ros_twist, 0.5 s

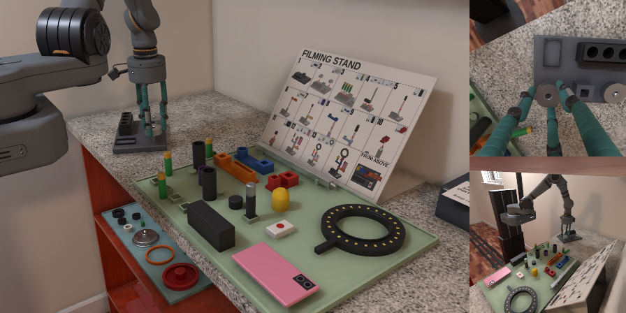R 456 255 944, 0 0 -100, -33 94 0, 47. Camera -2 -810 1386, 52 74 -43, 82 -57 -1

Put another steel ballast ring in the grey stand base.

twist: {linear: {x: -0.001, y: 0.000, z: -0.041}, angular: {x: 0.00, y: 0.00, z: 0.00}}
gripper: {position: 0.041}
